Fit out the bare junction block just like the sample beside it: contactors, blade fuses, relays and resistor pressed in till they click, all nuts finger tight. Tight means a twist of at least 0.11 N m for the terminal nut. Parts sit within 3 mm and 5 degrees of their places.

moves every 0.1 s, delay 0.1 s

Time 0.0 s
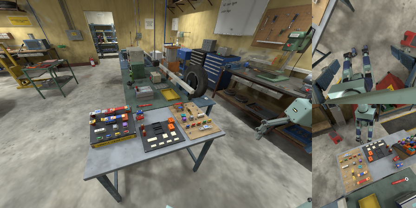C536 R619590308501600500593499463138e552506253

hold
B504502504
B513508513
B526516524
B537524535
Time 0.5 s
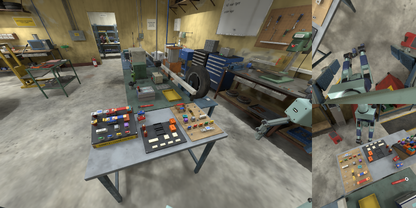C536 R619590308501600500593500463138e552506252

B544529543
B548532547
B547531545
B543528542
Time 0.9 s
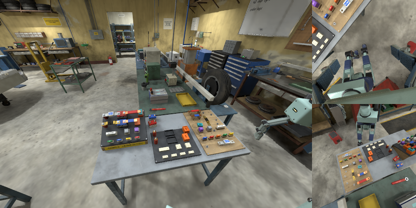C536 R619590308501600500593499463138e552506249

B535523535
B524516524
B512507512
hold
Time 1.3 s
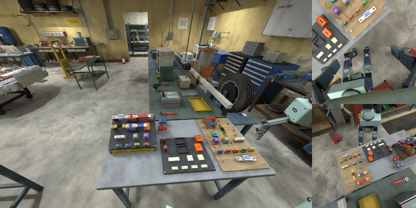C536 R619590308501600499593499463138e552506252

hold
hold
hold
hold
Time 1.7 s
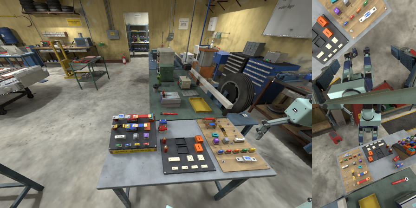C536 R619590308501600500593499463138e552506253

hold
R492504507500499500460
R484509516501498500460
R475514526500496500460
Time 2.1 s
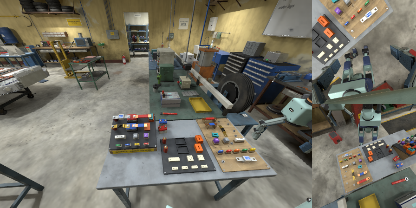C536 R617591310501600500593499464132e551506253

R468517532500495500460
R465520535500495500468
R464520535501494500500
R465519535501494500500
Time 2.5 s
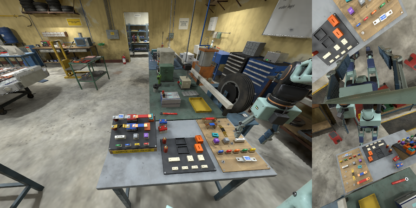C536 R601600326501600500596499472082e550507257

R465519535500495500500
R465519536500495500500
R466519535501495501500
R465519534501495501500
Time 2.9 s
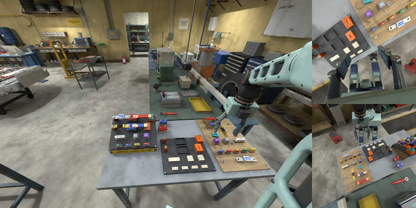C536 R586609341501600500598499480082e549509267

R465519535501494500500
R465519536501494500500
R465520535501495500500
R465520534501495500500
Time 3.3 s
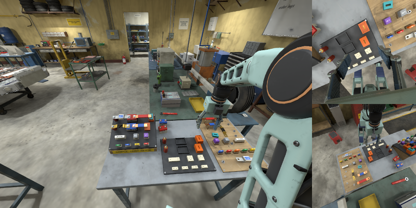C536 R570617356501600500599499488082e548513278

R465519535501494500500
R465519535500494501500
R465520535500495501500
R465520535501495500500
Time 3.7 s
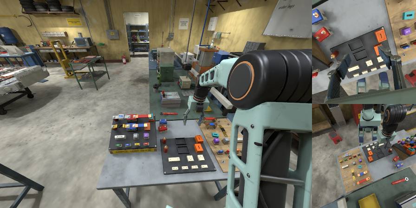C536 R555626372500600500600500496082e544521292

R465519535502494500500
R465519535501494500500
R465519535501495500500
R464520535501495500500
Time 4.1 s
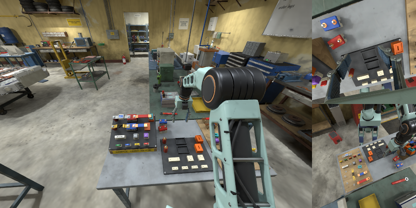C536 R541633385501600500600499503082e540529302

R465520535501495500500
R466519535501494501500
R466519534501494501500
R468520532501495500500
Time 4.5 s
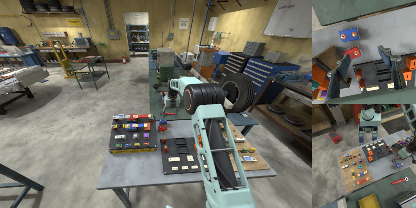C536 R526642400500600500599500512082e534544315

R471520528501496500500
R480518520501497500500
R490514511501498500500
R497507505
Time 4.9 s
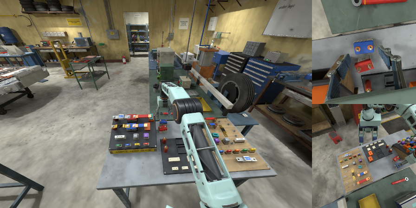C536 R516650410501600500599499517082e529564325

R499501502501499501500
hold
hold
hold
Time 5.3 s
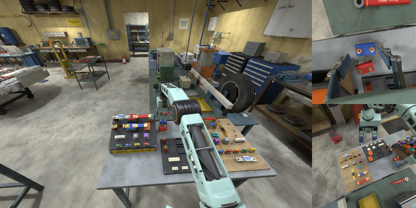C536 R515651411500600501598500518082e528566325

hold
R501501500500505500500
R502503500500510500500
R502507499500510500500
R502510499500508500500
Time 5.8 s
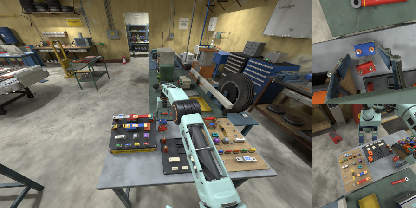C536 R515651411500600501599500511082e528566325

R501516500
R501522500
R500523500
R500519500
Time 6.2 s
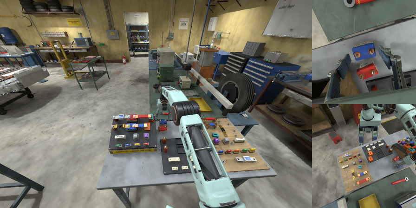C536 R516658411500600500600500504082e528568326

R500513500
R500508500
hold
hold
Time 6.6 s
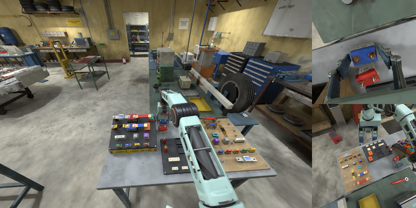C536 R516664411500600501600500504082e528571327

R500500500500501500460
R500500500500501500460
R500500500500500500460
R500500500500500500460
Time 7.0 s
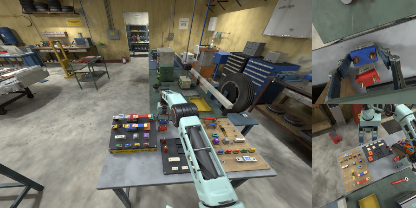C536 R516665411500600501600500503068e528571327

R500500500500500500490
R500500500500500500490
R500500500500500500490
hold
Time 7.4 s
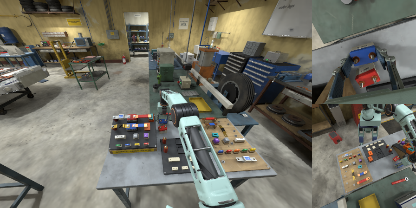C536 R516665411500600501600500503065e528571327

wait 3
R500489500
R500477500
R500461499
R503454494
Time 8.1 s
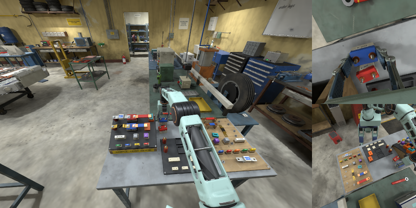C536 R516656411500600501600500503065e528566326

R509456483
R516467469500499500500e504446474
R521480460
R522490456
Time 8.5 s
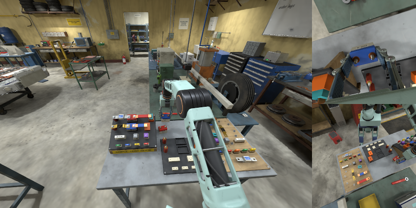C536 R521642402500600502600500504065e530551319

R523496455
R524498455
R523499454499499499500
R523499454
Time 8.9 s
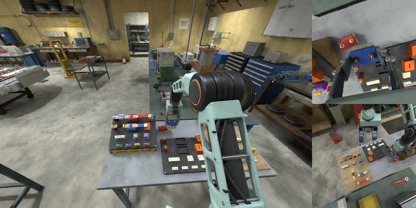C536 R531641382500600502600500504065e534532305

R523499455
R523502455
R523508456499499500500
R521515459
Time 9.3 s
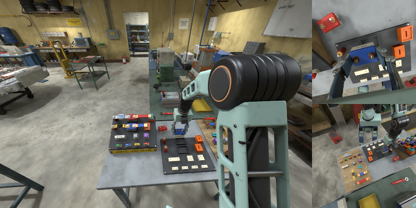C536 R541642362501600502600499506065e538521292

R516523468
R511528478
R506525489
R502517496
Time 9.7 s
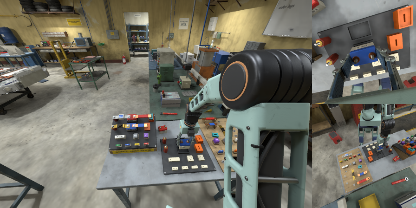C536 R547653350500600501600500506065e542519288

R500509499
R500504499
R500501500
hold
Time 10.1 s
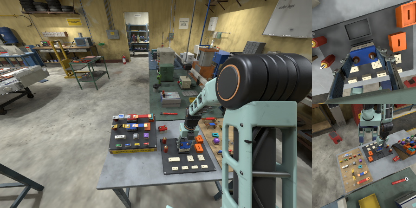C536 R547657349500600501600499506065e542521292

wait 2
R500500500
R499501499
R499502499
R499502499
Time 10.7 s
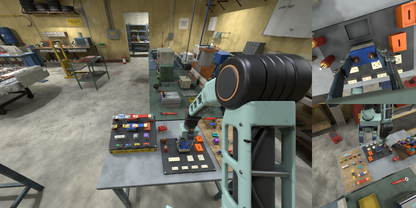C536 R547658349500600501600499506065e542521292

R500503500
R500504500
R500503500
hold
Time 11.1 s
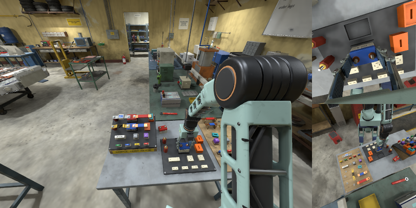C536 R547659349500600501600499506065e542522293

hold
hold
hold
R500505500
R500511500
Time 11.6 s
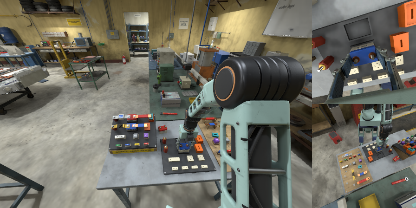C536 R547660349500600501600499506065e542522293

R500512500
R500512500
hold
hold
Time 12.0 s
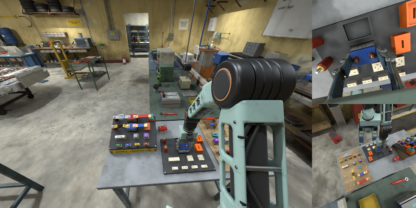C536 R547662350500600501600500506065e542523296

R500506500
R500500500
R500498500
R500496500
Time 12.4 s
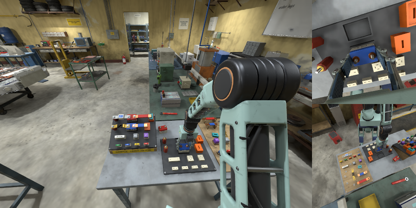C536 R547662349500600502600500506065e542522294

hold
hold
R500497500500500500511
hold
hold
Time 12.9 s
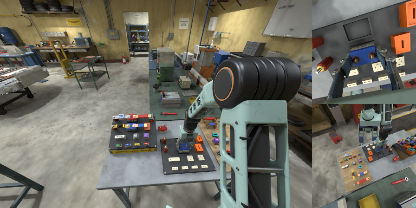C536 R547661349500600502600500506069e542522294

hold
hold
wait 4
R500500499
hold
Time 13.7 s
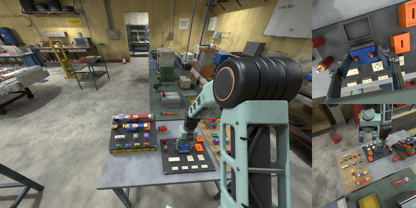C536 R547661349500600502600500506076e542522294

hold
hold
R500489500
R500475500499499500500
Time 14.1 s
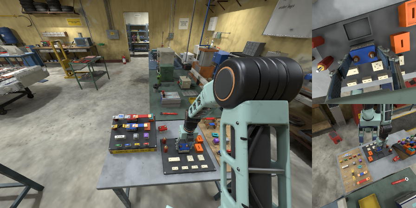C536 R547661349500600501600500506076e542522294

R499461501499496500500
R497454504500491500500
R487461517500477500500
R475475531499463500500
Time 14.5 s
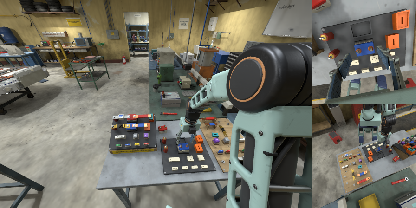C536 R546643351500600502599499517076e542516285

R468489541499457500500
R466497543500456500482
R467500542500456500500
R466502543500456500500
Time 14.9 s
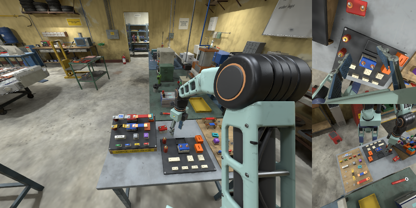C536 R531638370501600500562500578065e542523296

R466505543501456500500
R467509541501457501500e492531532
R472517535501460501500
R478525528501463500500
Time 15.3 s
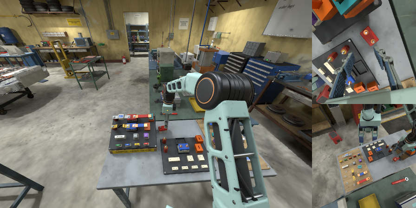C536 R517642387500600500503500600058e539537310

R487525516501472500500
R494519506501482501500
R499509501501492501500
hold
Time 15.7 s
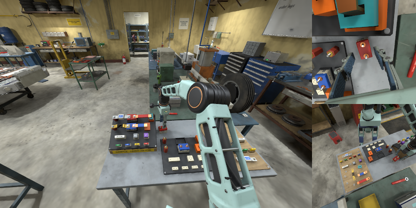C536 R513650392500600500473500596058e538544315

R500500500501500500500
hold
R501502500
R502511501500501500500
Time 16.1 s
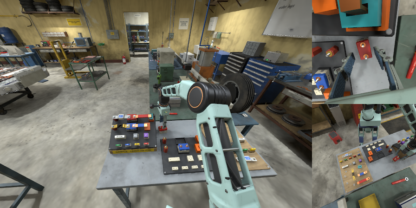C536 R513650392500600501473499596058e539544315

R502520501500502500500
R501523501
R500522500
R500517500
